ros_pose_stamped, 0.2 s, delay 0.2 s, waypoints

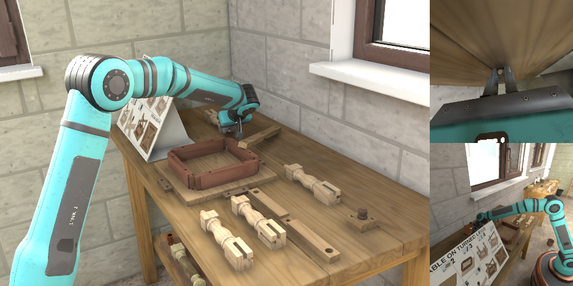R 707 625 20, -8 71 -70, -99 -11 0, 14. Base. Camera 333 -767 570, 21 90 -39, 97 -25 -7
pose: {position: {x: 0.7067, y: 0.6248, z: 0.0203}, orientation: {x: -0.686, y: 0.614, z: 0.291, w: 0.259}}
gripper: {position: 0.0141}
base: {forward: 0.0000, left: 0.0000, turn_left: 0.000}

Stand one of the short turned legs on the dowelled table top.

pose: {position: {x: 0.7067, y: 0.6250, z: 0.0465}, orientation: {x: -0.684, y: 0.615, z: 0.292, w: 0.261}}
gripper: {position: 0.0065}
base: {forward: -0.0002, left: 0.0000, turn_left: 0.001}
